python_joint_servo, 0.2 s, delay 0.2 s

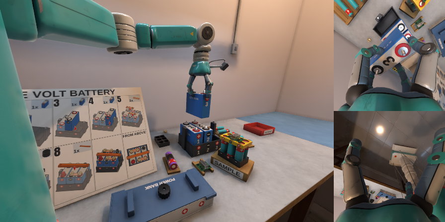R joints 98 98 -80 123 112 -91 -100, 348 -375 283, 0 0 -100, -82 58 0, 126, tips 0 -75 122, 96 0 108, 0 74 123, -98 0 106. L joints 88 56 -72 70 -83 95 -78, 567 314 235, 0 0 -100, -35 -94 0, 103, tips 0 55 123, 24 0 123, 0 -61 123, -24 0 123. Torso joints 439. Base. Head 46 14. Camera 142 67 282, 67 70 -25, 72 -70 0
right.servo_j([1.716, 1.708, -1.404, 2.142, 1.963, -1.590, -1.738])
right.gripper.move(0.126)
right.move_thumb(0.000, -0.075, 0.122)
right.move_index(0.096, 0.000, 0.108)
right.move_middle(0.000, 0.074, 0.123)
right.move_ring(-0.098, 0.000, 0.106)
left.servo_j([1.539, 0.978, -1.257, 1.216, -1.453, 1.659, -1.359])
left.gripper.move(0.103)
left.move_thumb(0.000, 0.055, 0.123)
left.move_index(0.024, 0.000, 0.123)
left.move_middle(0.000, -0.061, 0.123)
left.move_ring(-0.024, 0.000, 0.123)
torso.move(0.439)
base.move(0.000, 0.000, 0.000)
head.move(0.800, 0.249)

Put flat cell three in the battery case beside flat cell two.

right.servo_j([1.716, 1.709, -1.404, 2.141, 1.962, -1.591, -1.740])
right.move_index(0.098, 0.000, 0.106)
right.move_middle(0.000, 0.076, 0.122)
left.servo_j([1.541, 0.987, -1.255, 1.229, -1.451, 1.663, -1.353])
left.gripper.move(0.088)
left.move_thumb(0.000, 0.006, 0.107)
left.move_index(-0.022, 0.000, 0.082)
left.move_middle(0.000, 0.005, 0.102)
left.move_ring(0.022, 0.000, 0.082)
base.move(0.000, 0.002, -0.028)
